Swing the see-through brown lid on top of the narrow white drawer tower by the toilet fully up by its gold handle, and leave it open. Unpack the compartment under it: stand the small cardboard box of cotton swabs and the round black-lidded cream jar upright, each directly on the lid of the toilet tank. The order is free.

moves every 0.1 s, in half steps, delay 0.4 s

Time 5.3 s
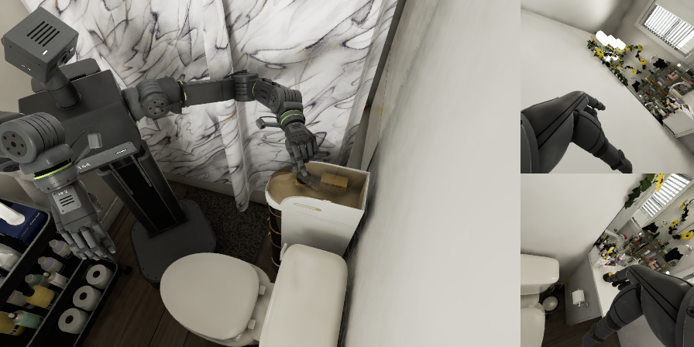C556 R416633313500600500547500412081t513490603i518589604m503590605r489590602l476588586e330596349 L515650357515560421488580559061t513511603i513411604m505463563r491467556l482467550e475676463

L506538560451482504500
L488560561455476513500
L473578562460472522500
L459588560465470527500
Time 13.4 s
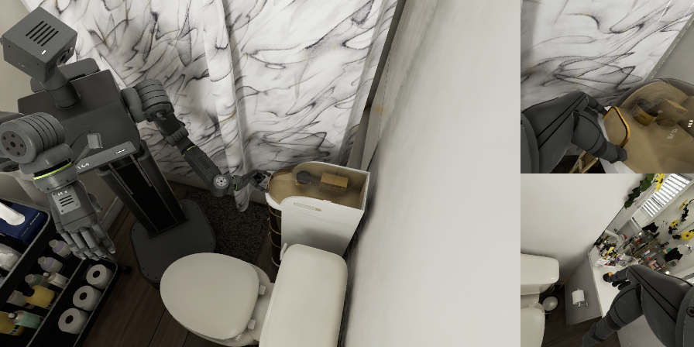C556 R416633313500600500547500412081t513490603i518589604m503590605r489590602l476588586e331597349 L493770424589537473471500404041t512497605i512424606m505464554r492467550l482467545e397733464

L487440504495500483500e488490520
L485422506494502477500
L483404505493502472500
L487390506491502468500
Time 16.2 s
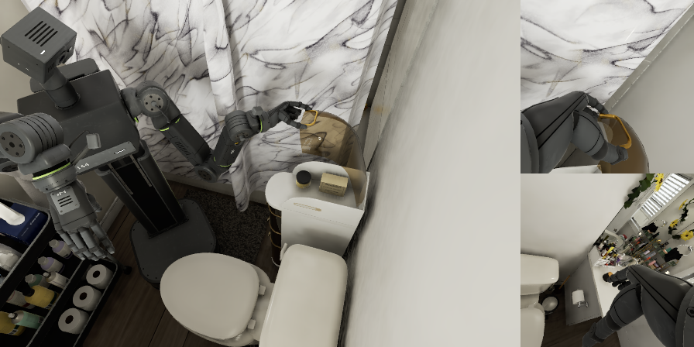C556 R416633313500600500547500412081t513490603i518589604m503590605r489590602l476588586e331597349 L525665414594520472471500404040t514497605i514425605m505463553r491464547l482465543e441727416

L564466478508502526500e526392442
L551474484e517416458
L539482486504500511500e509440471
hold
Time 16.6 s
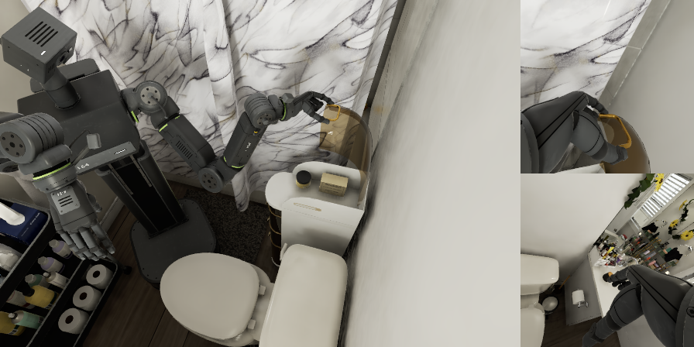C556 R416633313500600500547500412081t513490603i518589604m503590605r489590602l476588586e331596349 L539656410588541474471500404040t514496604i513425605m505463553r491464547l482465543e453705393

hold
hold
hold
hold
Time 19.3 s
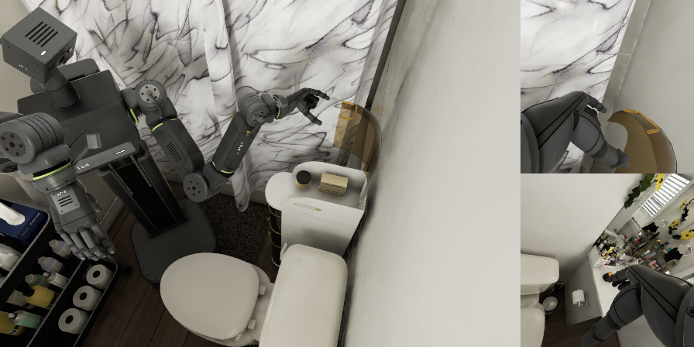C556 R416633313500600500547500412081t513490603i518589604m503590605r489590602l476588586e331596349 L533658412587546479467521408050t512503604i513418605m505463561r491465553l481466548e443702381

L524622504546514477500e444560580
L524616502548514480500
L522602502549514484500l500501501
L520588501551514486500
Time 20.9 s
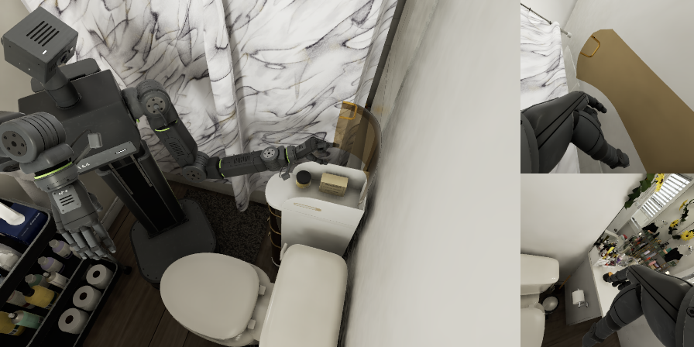C556 R417633313500600500547500412081t513490603i518589604m503590605r489590602l476588586e331596349 L547711415594532493467594487050t512503604i513418605m505464562r492466555l482468550e426735421

L505516505544506530500e528468444
L503514505541504535500
L501514504538502539500
L499512504535500544500
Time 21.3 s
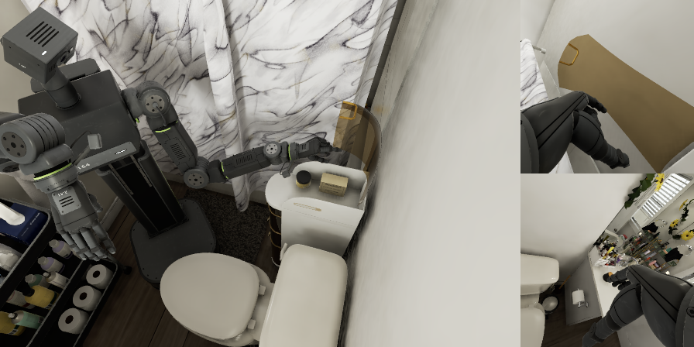C556 R416634313500600500547500412081t513490603i518589604m503590605r489590602l476588586e331596349 L549713414592539497462591515050t512503604i513418605m505464562r492466555l482468550e428732413

L499510504531498546500
L499510506528496547500
L499510504528494547500
L499510504528492547500t500501500i500499500
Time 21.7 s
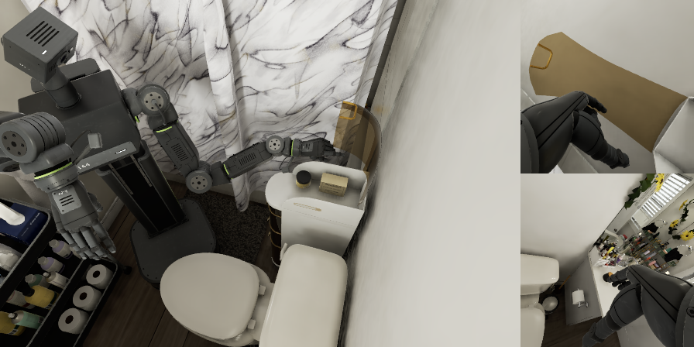C556 R417633313500600500547500412081t513490603i518589604m503590605r489590602l476588586e331596349 L550716415584554505448578536050t512503604i513418605m505464562r492466555l482468550e432727404

L502512500528492547500e544442459
L504514499529490545500t500502500i500498500
L511516496531490544500t500503500i500498500
L514518492531488542500
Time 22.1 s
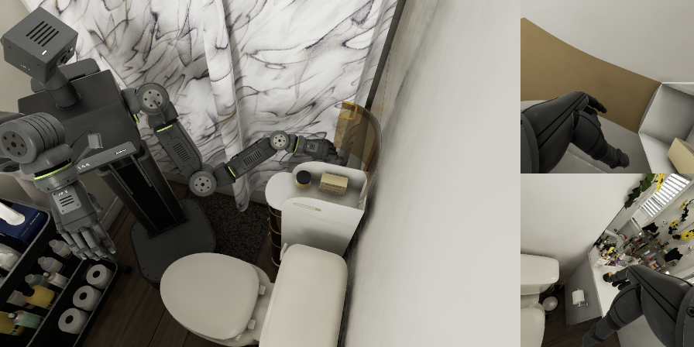C556 R416633313500600500547500412081t513490603i518589604m503590605r489590602l476588586e330596349 L550719416569571516432556546050t512503604i513418605m505464562r492466555l482468550e438720397

L516518491530490538500t500502500i500498500
L514516492526490529500
L509510495519494519500
hold
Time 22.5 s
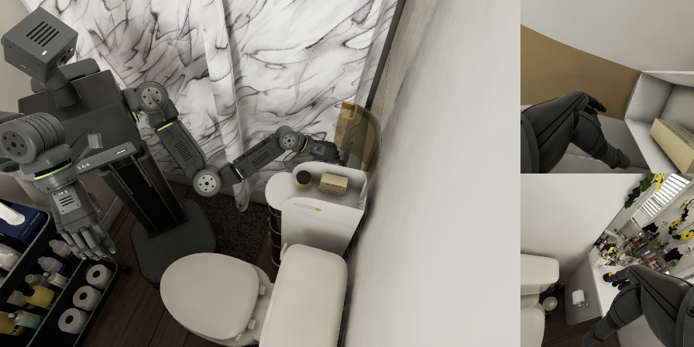C556 R416633313500600500547500412081t513490603i518589604m503590605r489590602l476588586e330596349 L551722416549582530419530549053t512506604i513415605m505464562r492466555l482468550e444712392

hold
hold
hold
hold
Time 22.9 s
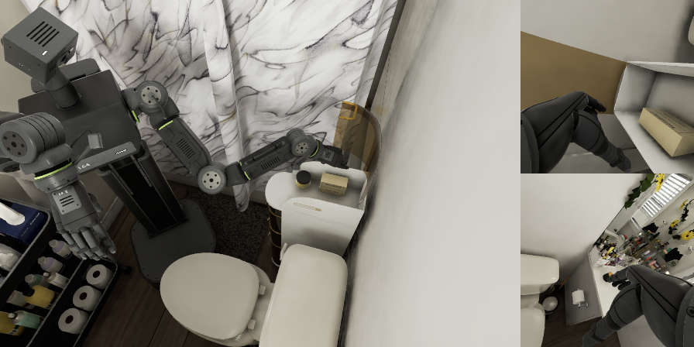C556 R417633313500600500547500412081t513490603i518589604m503590605r489590602l476588586e330596349 L553725415532584544413508548055t512507604i513415605m505464562r492466555l482468550e450706390

R496504501 L498502500
R496516501e504520499 L496516499e500516498
R496536501e504538499 L496534501e500534498
R496554501e502554498 L496552501e500552498
R498564502e503562496 L498562502e500560500
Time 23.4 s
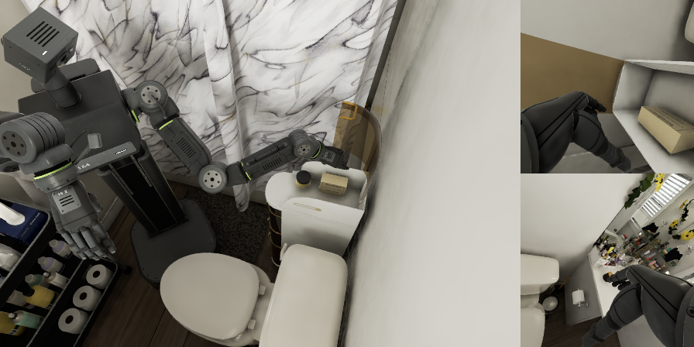C556 R416633313500600500547500412081t513490603i518589604m503590605r489590602l476588586e330596349 L553725415530583546412506547055t512507604i513415605m505464562r492466555l482468550e450705390

R498566502e503562496 L498566500e500562502
R496558501e502560498 L498558500e500558500
R496540501e504552501 L498540502e502546498
hold
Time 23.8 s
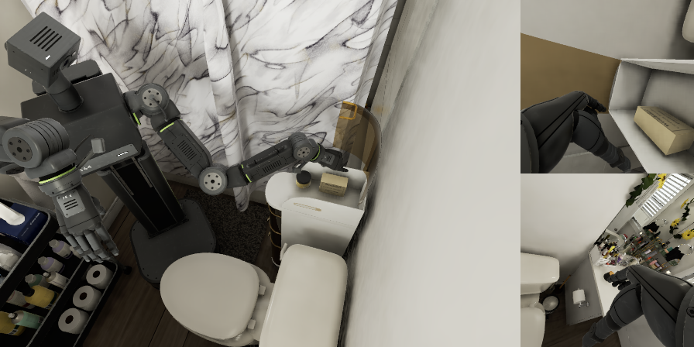C556 R416638313500600500547500412081t513490603i518589604m503590605r489590602l476588586e330600349 L553730415530584546412506547055t512507604i513415605m505464562r492466555l482468550e450709390

hold
hold
hold
hold
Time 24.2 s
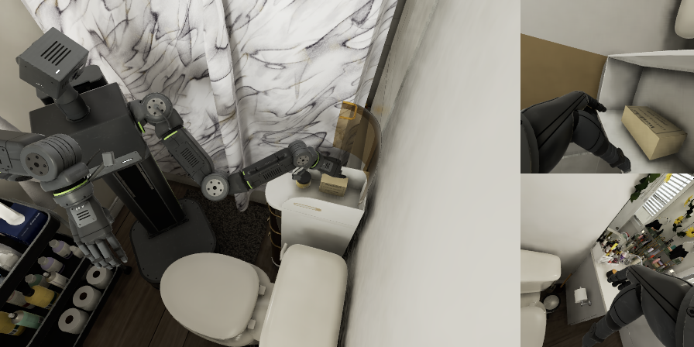C556 R417647313500600500547500412081t513490603i518589604m503590605r489590602l476588586e330609349 L553739415530584546412506548055t512507604i513415605m505464562r492466555l482468550e450719390

Lt501501500i500497499m500500501
L496498499t501507497i501491496m499496510r500500503l500500501
Lt500515493i503484492m498478529r499492525l500500513
R496500501 Lt498519488i504479487m498445532r496461541l497482534
Lt499517488i504481487m499433519r496431531l494447532
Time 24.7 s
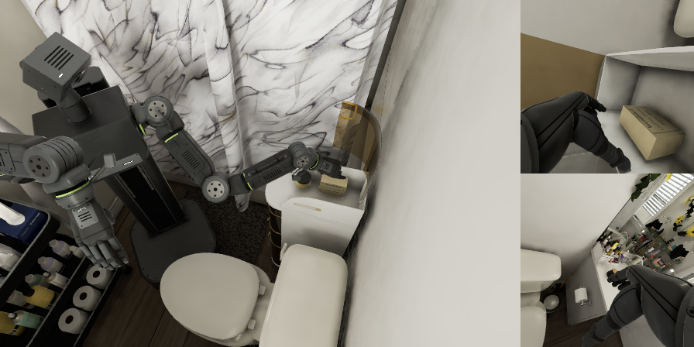C556 R416648313500600500547500412081t513490603i518589604m503590605r489590602l476588586e330611349 L553740415530583546412506547055t512507604i513415605m505464562r492466555l482468550e450720390

Lt499511491m500449503r499431509l492429508
Lt501505495l493443488
Lt500502498m500489495r502482492l498472482
Lt501501499m500494497r501494496l500492491
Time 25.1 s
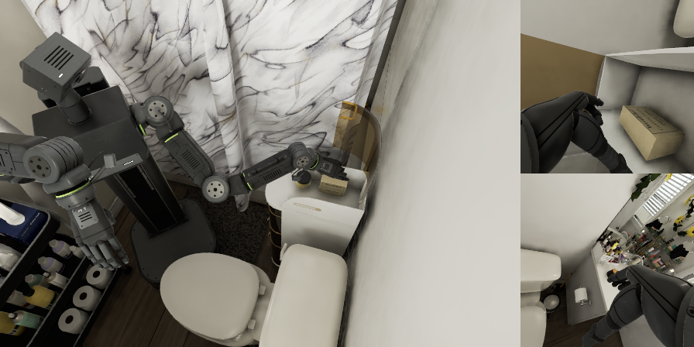C556 R416648313500600500547500412081t513490603i518589604m503590605r489590602l476588586e330611349 L553740415530583546412506547080t512523596i516398597m503431596r490449590l481463574e450720390

L506508501t501500500m500497498r500498499l501498497
L518526499498500500500i500501500
L526548502t500498502i500502501r500503503l501502503
L523568506t500496503i500504503m500501501
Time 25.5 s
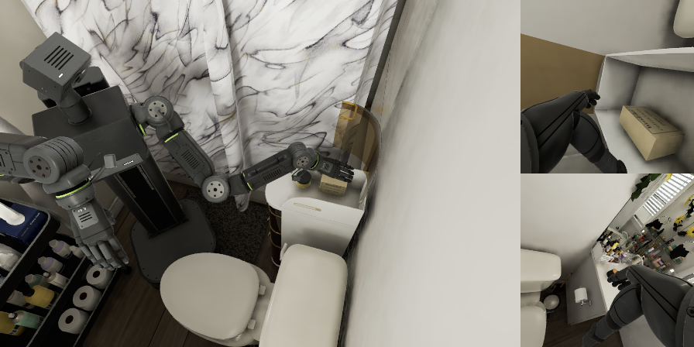C556 R416648313500600500547500412081t513490603i518589604m503590605r489590602l476588586e330611349 L553740415530583546412506548080t512531589i517390590m503392592r490391589l474396572e450720390

L515580509t500498502i500502502m500501502r500502502l500501501
L507584509t500498501i501500500m500500501r500502502l501502502
L501576508t500493504i500503501m500502501
L499562506t500499501i500501500r500501501
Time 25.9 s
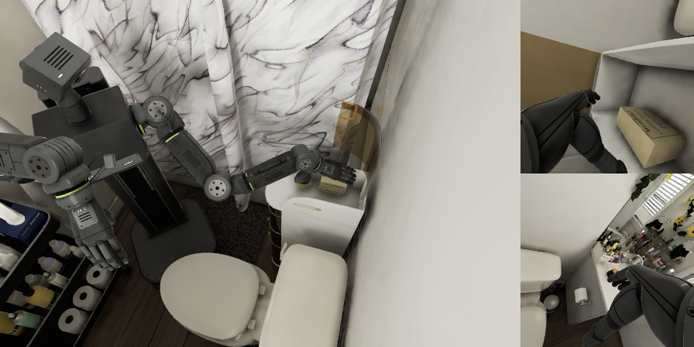C556 R416648313500600500547500412081t513490603i518589604m503590605r489590602l476588586e330611349 L556745415530584546412506547080t513530590i517391591m503390591r490391589l475396571e451720392

L497544504t500497502i500503502m500503501
Lt502499502m500501501r500504503l501503503
L502522502t504497502i500502502m500501501r500505503l501503504
L500506502t501498502m500501501
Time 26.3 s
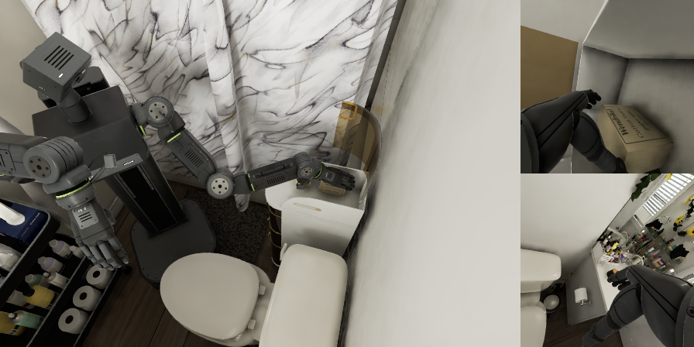C556 R416648313500600500547500412081t513490603i518589604m503590605r489590602l476588586e330611349 L558757416530584546412506547080t512526593i518394592m503392593r490393592l475398573e452724396

Lt501497501i500502501m500502501r500502501l500502502
Lt501497502
Lt501496502i500502501m500502501l500501501
Lt501495503i500502501r501503501
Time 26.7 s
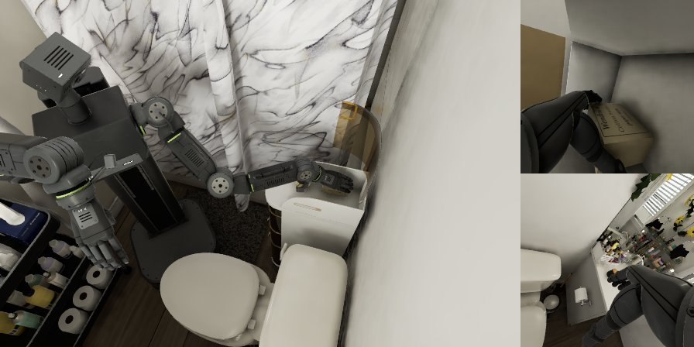C556 R417649313500600500547500412081t513490603i518589604m503590605r489590602l476588586e331611349 L558762417530584545412506547080t512526593i518396594m503393594r489396594l476401576e452726398

Lt501495503i499502502m500503502
hold
Lt501495503
Lt501494504i500504502m500505502l500501501
L498498500t501493504i500505503m500505503l500502502
L498492500t500492504i500506503m500506503r501503502
L496480497t501492504i499506503m501507504r501504502l500502502
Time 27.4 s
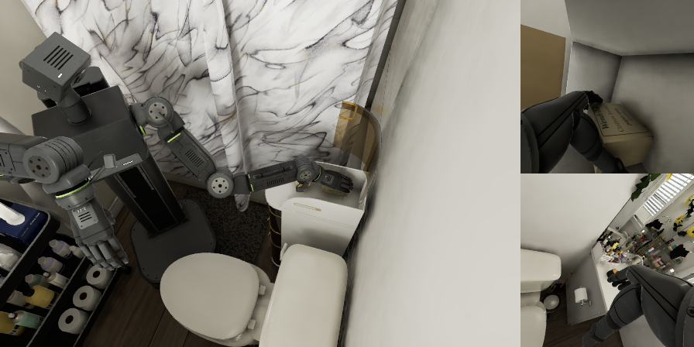C556 R416648313500600500547500412081t513490603i518589604m503590605r489590602l476588586e331611349 L558762417530584545412506547080t512521597i518399596m503395595r489396593l476403579e451726398

L493456493t501491504i499506503m501508504r501504502l500502502e499484480
L491434490t500490504m501508503r501505502e501478472
L490424490t498488504i499504502m501509503r501505502l500502502
L489430492t498487504i499505502m501510503r501505503
L491450494t498487504i499505502l500502501
Li499505502m501510504r501506503l500502501
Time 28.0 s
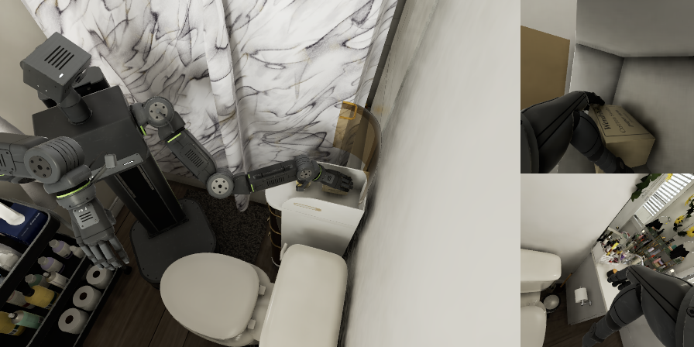C556 R417649313500600500547500412081t513490603i518589604m503590605r489590602l476588586e330611349 L558759416530584545412506548080t513518599i518404599m503397597r489398595l476405581e451726397

Lm501510503r501508503
hold
hold
hold
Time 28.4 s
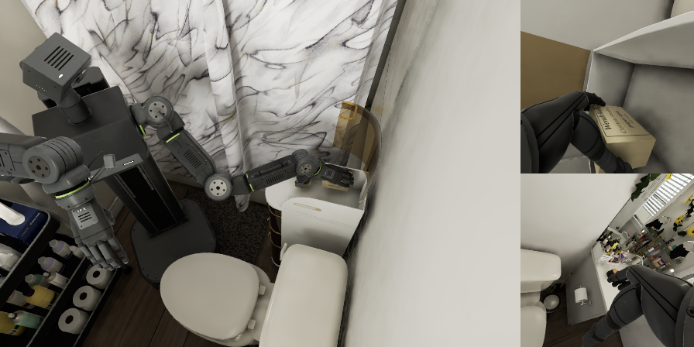C556 R416648313500600500547500412081t513490603i518589604m503590605r489590602l476588586e330611349 L556749414530584545412506548080t512513601i518406601m503398598r489399596l476408583e451722393

L492472499498502500500
L485446495498502502500t497491502i499502500r501506503
L477412492496504501500
L469388489493504503500
L463378478491506503500i499501500m501509502r501508503e503450460
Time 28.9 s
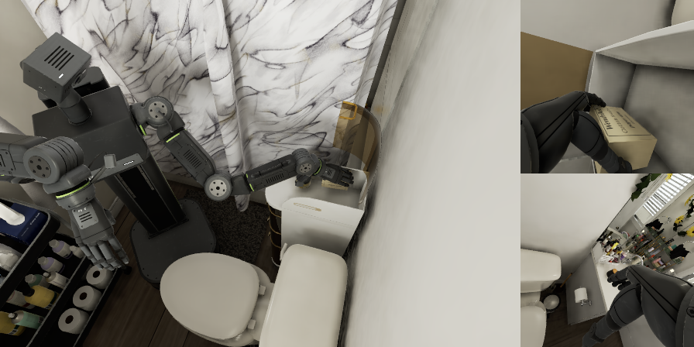C556 R416648313500600500547500412081t513490603i518589604m503590605r489590602l476588586e330611349 L556749414530584545412506547080t513512601i518408601m503400599r489402596l476409583e451722393

L457380464491510503500
L450408437493516503500t497492502r501509504
L444438411498524502500
L439468392500528502500
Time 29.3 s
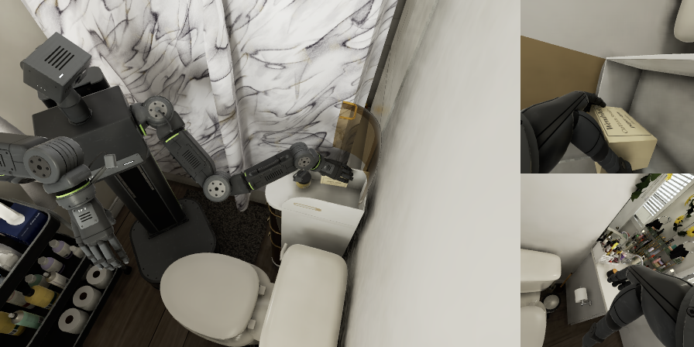C556 R417648313500600500547500412081t513490603i518589604m503590605r489590602l476588586e330611349 L554739413531585543413506549080t512512601i518409601m503400599r489402597l476409583e451719390

L439486382500530500500t496492502r502510504
L439496378500530500500e445522477
L439502378500530500500r502511504e454542498
L442510377498530502500e464558520
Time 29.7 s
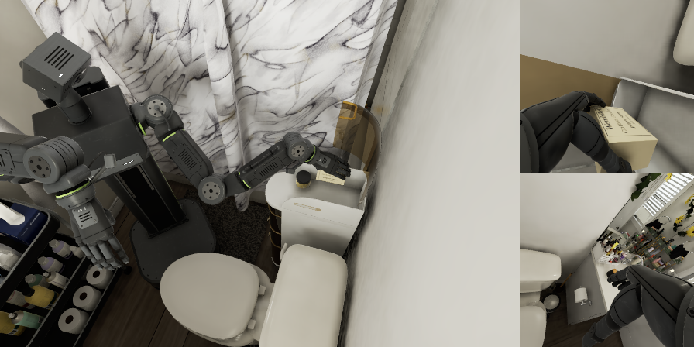C556 R416648313500600500547500412081t513490603i518589604m503590605r489590602l476588586e330611349 L547724405532587538417507555080t512512601i518409601m503401599r489402598l476409583e449713383

L444516377498530502500e474564534
L444528377498530502500i499500500r501512504e476560536
L445540379500528502500e476550532
L449554382500526500500e479546531
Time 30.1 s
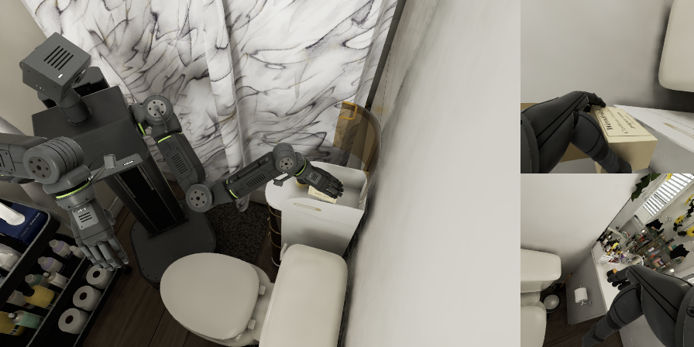C556 R416649313500600500547500412081t513490603i518589604m503590605r489590602l476588586e330611349 L539722386538587533427507567080t512512601i518409601m503401599r489403598l476409583e440716378

L454564387498524500500e484542534
L458574391498522500500e488538533
L461582396498520502500
L464586401498518500500e491520519
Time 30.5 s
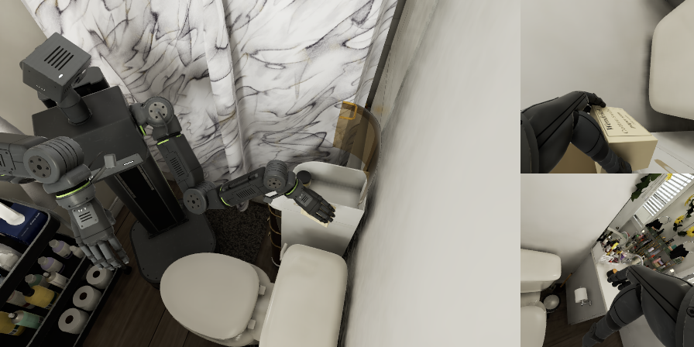C556 R417648313500600500547500412081t513490603i518589604m503590605r489590602l476588586e330611349 L531725367542587526438507578080t512512601i518409601m503401599r489403598l476409583e436725383

L466590401498516500500e504518525
L466592403498516500500e520518536
L467594405498516500500e534512536
L467594405498516500500e541500531
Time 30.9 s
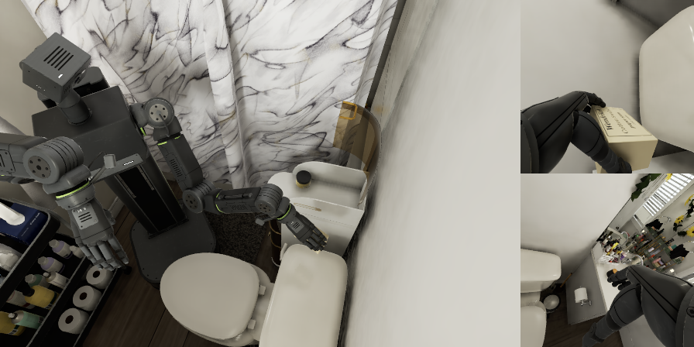C556 R416648313500600500547500412081t513490603i518589604m503590605r489590602l476588586e330611349 L525736349545587521447507585080t512512601i518409601m503401600r489403599l476409583e433731388

L467594407498516500500e545488520
L471584418498514500500e545480510
L477570433498512500500m502509502e540476501
L485546459e529480499
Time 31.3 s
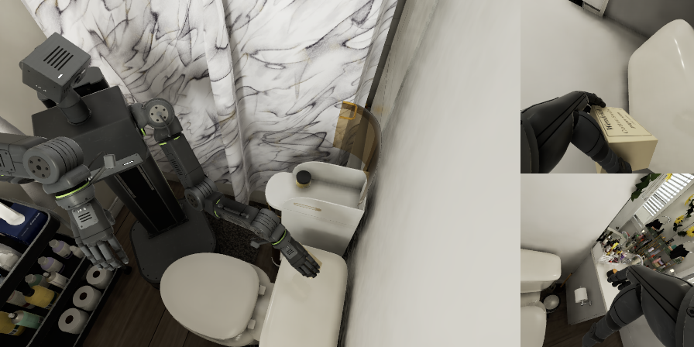C556 R416649313500600500547500412081t513490603i518589604m503590605r489590602l476588586e330611349 L520750334547587517455507589080t512512601i518409601m503401600r489403599l476409583e435733392

hold
hold
hold
hold
